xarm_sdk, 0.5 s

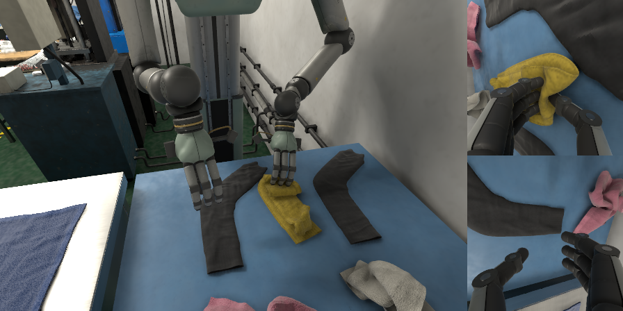R 525 -126 982, 37 6 -93, 92 14 37, 50, tips 0 -35 145, 23 32 146, 0 33 147, -23 33 146. L 412 106 867, 59 -24 -77, -78 10 -62, 10, tips 0 14 145, 23 -11 147, 0 -14 147, -23 -13 147. Base. Camera 898 -130 1378, -77 15 -62, 21 98 -2
right.set_servo_cartesian([524.7, -125.7, 981.6, 158.2, -0.2, 99.0])
right.set_gripper_position(335)
right.move_thumb(0.0, -34.5, 145.3)
right.move_index(23.0, 32.3, 146.3)
right.move_middle(0.0, 32.8, 146.6)
right.move_ring(-23.0, 33.3, 146.4)
left.set_servo_cartesian([412.4, 106.4, 866.7, -141.1, -7.2, -103.4])
left.set_gripper_position(68)
left.move_thumb(0.0, 14.0, 145.2)
left.move_index(23.0, -11.0, 146.9)
left.move_middle(0.0, -13.9, 147.2)
left.move_ring(-23.0, -12.6, 146.7)
base.move(0.0, 0.0, 0.0)

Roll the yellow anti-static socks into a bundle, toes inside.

right.set_servo_cartesian([524.9, -125.8, 981.6, 158.2, -0.2, 99.0])
right.set_gripper_position(337)
right.move_thumb(0.0, -35.0, 145.0)
right.move_index(23.0, 33.0, 146.2)
right.move_middle(0.0, 33.0, 146.4)
right.move_ring(-23.0, 33.4, 146.3)
left.set_servo_cartesian([417.7, 105.4, 872.7, -146.3, -6.7, -101.8])
left.set_gripper_position(50)
left.move_thumb(0.0, 13.0, 145.0)
left.move_index(23.0, -11.1, 147.0)
left.move_middle(0.0, -12.2, 146.8)
left.move_ring(-23.0, -11.2, 146.3)
base.move(0.2, 0.0, 0.0)
